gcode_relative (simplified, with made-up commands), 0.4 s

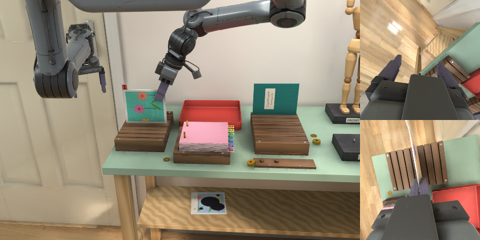R 365 63 147, 0 42 -91, 100 1 0, 6. L 410 333 147, 0 0 -100, 50 -87 0, 94. Base. Camera -773 -166 599, 90 13 -43, 12 -99 -4

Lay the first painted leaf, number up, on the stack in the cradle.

T1 G91 G1 X-12.6 Y-15.1 Z42.6 A4.5 B4.6 C-5.5 S0.5
